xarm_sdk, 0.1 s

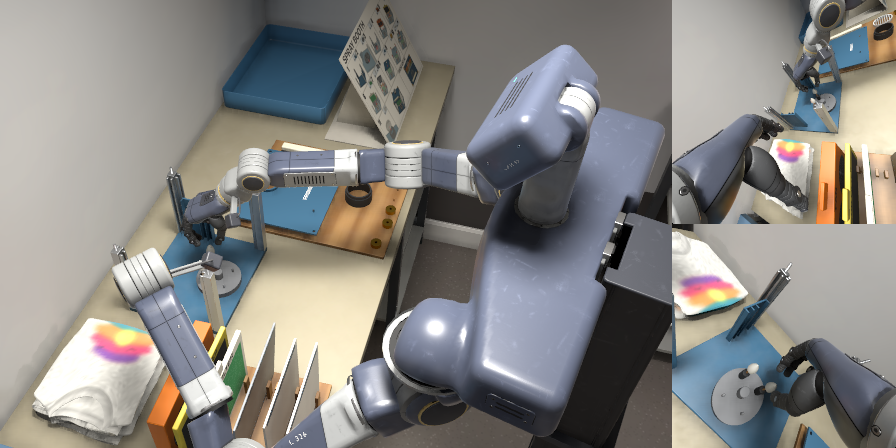R 702 -84 921, 5 -4 -100, 91 41 3, 29, tips 15 25 125, 23 69 126, 7 69 126, -10 40 66, -21 40 59. L 571 189 1082, 0 0 -100, -77 63 0, 96, tips 15 12 123, 21 -106 124, 4 -106 125, -13 -107 122, -28 -104 102. Base. Camera -48 700 2055, 34 -61 -72, -88 -48 0
right.set_servo_cartesian([701.6, -83.7, 921.4, 178.5, 3.2, 114.1])
right.set_gripper_position(253)
right.move_thumb(14.7, 25.1, 124.7)
right.move_index(23.4, 68.6, 125.7)
right.move_middle(6.8, 68.8, 125.8)
right.move_ring(-10.0, 40.3, 65.8)
right.move_little(-21.2, 39.6, 59.0)
left.set_servo_cartesian([571.2, 188.9, 1081.6, 179.9, -0.2, -129.4])
left.set_gripper_position(850)
left.move_thumb(15.0, 12.0, 123.1)
left.move_index(21.1, -105.6, 124.2)
left.move_middle(4.0, -106.2, 125.3)
left.move_ring(-12.6, -106.9, 121.5)
left.move_little(-28.1, -104.4, 102.2)
base.move(0.0, 0.0, 0.0)

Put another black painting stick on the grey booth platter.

right.set_servo_cartesian([696.1, -95.5, 964.6, 178.6, 3.2, 114.1])
right.set_gripper_position(256)
right.move_thumb(14.8, 25.6, 124.7)
right.move_index(23.4, 68.8, 125.7)
right.move_middle(6.8, 69.2, 125.9)
right.move_ring(-10.1, 40.0, 65.2)
right.move_little(-21.3, 38.6, 59.7)
left.set_servo_cartesian([571.0, 188.8, 1081.8, 179.9, -0.2, -129.4])
